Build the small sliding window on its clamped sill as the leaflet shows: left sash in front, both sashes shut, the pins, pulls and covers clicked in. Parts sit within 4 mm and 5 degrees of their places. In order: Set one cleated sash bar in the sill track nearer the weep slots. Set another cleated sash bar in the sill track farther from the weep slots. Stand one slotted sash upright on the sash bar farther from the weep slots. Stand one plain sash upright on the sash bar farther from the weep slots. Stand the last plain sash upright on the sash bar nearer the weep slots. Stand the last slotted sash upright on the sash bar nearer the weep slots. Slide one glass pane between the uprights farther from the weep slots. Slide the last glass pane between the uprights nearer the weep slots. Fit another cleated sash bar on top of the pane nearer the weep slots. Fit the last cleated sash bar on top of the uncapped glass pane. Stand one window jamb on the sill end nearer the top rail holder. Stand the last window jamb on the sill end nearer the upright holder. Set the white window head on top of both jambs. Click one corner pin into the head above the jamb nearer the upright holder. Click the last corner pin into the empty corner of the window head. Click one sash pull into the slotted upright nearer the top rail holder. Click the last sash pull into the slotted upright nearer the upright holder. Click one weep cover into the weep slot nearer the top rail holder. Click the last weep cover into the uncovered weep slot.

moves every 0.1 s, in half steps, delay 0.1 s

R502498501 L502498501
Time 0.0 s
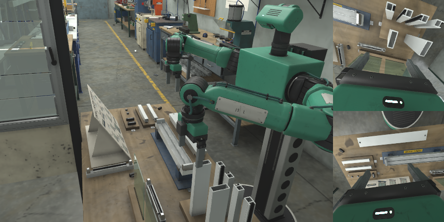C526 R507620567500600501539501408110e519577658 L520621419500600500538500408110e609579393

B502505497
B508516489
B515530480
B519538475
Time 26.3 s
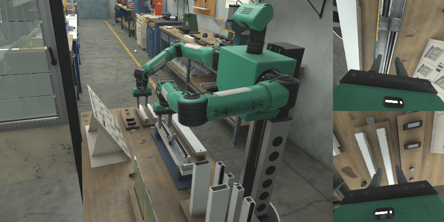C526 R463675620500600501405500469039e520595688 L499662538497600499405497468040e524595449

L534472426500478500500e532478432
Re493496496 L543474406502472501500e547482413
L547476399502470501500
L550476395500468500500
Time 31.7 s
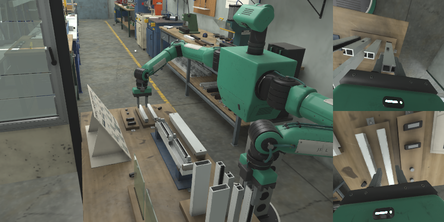C526 R463675620500600501405500469039e520595688 L565639395499600500531500405030e658593397

L530424526
L537452539
L529470561e513508507
L513474584e490508497
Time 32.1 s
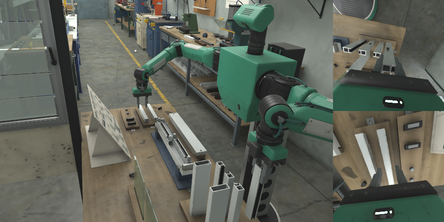C526 R463675620500600501405500469039e520595688 L571625402499600500531500405030e661593399

L493474597
L479472604500500500500
L470470608
L466468607
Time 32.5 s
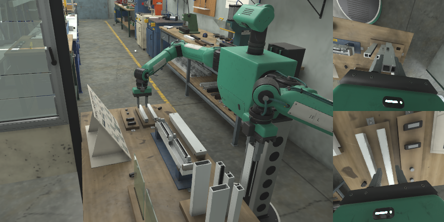C526 R463675620500600501405500469039e520595688 L569619422499600499531499405030e656593396

L462470606
L460472605
L456476606e367466480
L452480605e357458492
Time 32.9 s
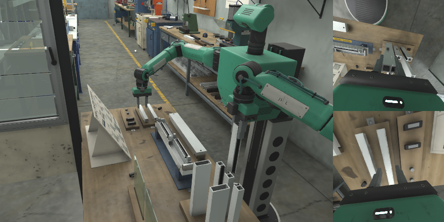C526 R463675620500600501405500469039e520595688 L561614444499600499531500405030e634589390

L448486604
L448490604
L446494604
L444496603
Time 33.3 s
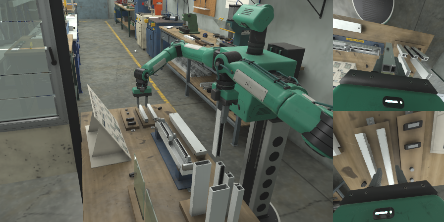C526 R463675620500600501405500469039e520595688 L550611465499600499531500405030e604581390

L444500603e361466549
L444502603
L443502601502500501500
L441504600
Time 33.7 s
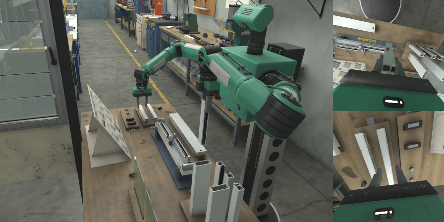C526 R463675620500600501405500469039e520595688 L538611487499600499531500405030e575573400

L441508600
L441508600
L441508598e409490588
L441510598e419490588
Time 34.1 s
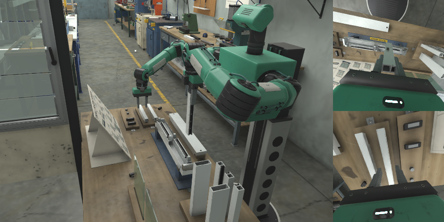C526 R463675620500600501405500469039e520595688 L526613507500600500531500405030e551570416

L441510598e424496592
L439512598e432496594
L439512598
L439514598
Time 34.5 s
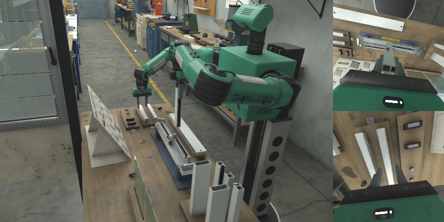C526 R463675620500600501405500469039e520595688 L513615528500600500531500405030e536568435

L439514598
L440514596
L441514592
L445514585
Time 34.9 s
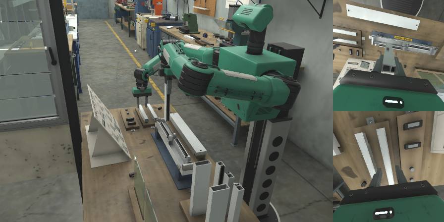C526 R463675620500600501405500469039e520595688 L500618548500600500531500405030e525569455

L458510568
L471506546e488502553
L486502521
L497500505
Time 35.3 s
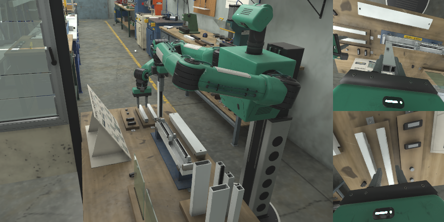C526 R463675620500600501405500469039e520595688 L492620561500600500531500405030e521570471

hold
hold
hold
hold
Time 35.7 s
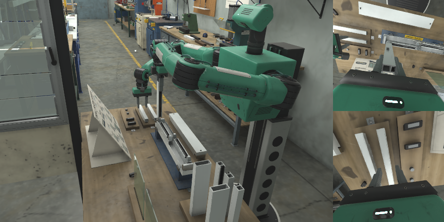C526 R463675620500600501405500469039e520595688 L491620561499600500531501405030e521570472

hold
L505498497
hold
hold
L502496499
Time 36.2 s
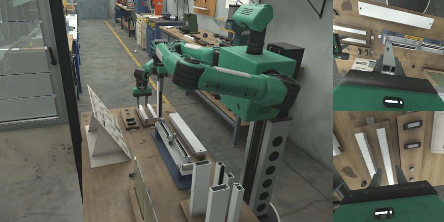C526 R463675620500600501405500469039e520595688 L492620561499600500531500405030e521570472

hold
L503502497
L503514497
L503522497
L503526497
L502526499
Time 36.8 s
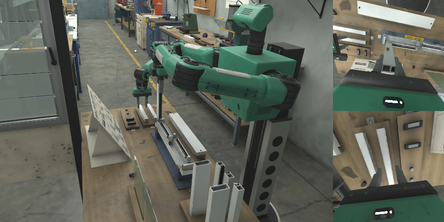C526 R463675620500600501405500469039e520595688 L492623561500600500531500405030e520572471

L504526499
L504518499
hold
L502500499
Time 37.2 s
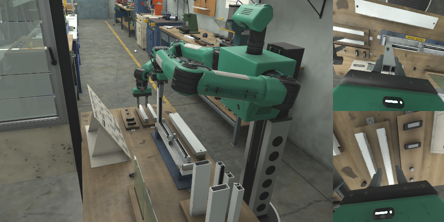C526 R463675620500600501405500469039e520595688 L492629561499600500531500405030e520575471

hold
hold
L502500499500500500514
hold
hold
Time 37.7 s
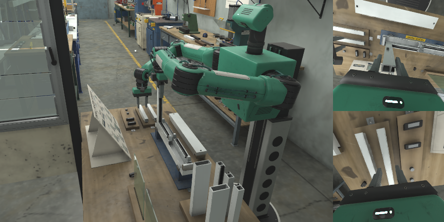C526 R463675620500600501405500469039e520595688 L492629560500600500531500405044e520575471

L502498499
hold
hold
hold
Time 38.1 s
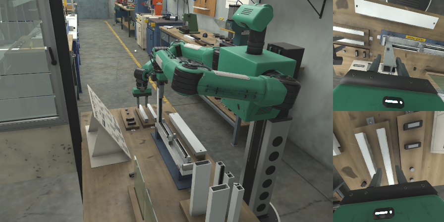C526 R463675620500600501405500469039e520595688 L492629561499600500531500405044e520575471

hold
hold
hold
hold
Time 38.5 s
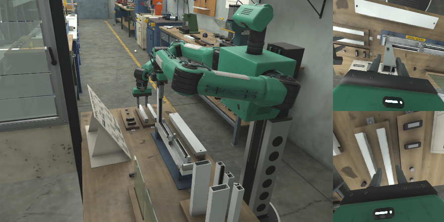C526 R463675620500600501405500469039e520595688 L492629560500600500531500405044e520575471

L518484503
L535472509
L543466511
L542470505
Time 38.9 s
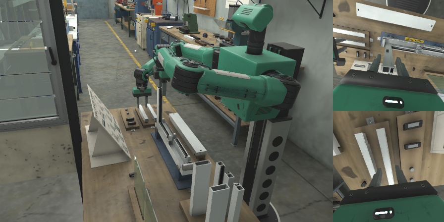C526 R463675620500600501405500469039e520595688 L496626562499600500531501405044e520574471

L540482480e508484477
L540494448
L543502420
L550506403
